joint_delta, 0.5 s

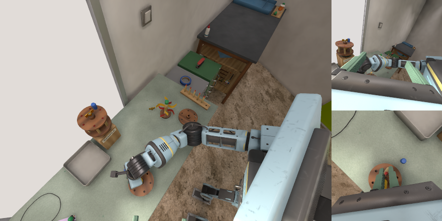R joints 86 4 -62 74 52 -87 -164, 585 39 927, 25 21 -94, 68 -73 2, 12. L joints 81 54 -23 130 -72 49 3, 399 119 1297, 28 -95 -12, -95 -29 10, 110. Torso joints 449. Base. Camera 424 75 1757, 13 -50 -86, -94 -34 5

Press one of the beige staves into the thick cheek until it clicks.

R489502495496494512496488
